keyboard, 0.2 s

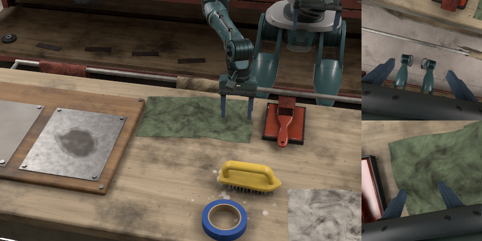R 146 1023 1201, -3 98 -20, -99 0 12, 68. L 398 844 1403, 0 100 0, -98 0 22, 110. Camera 1902, -2 66 75, 100 2 0

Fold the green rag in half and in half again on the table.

R> d1 f5
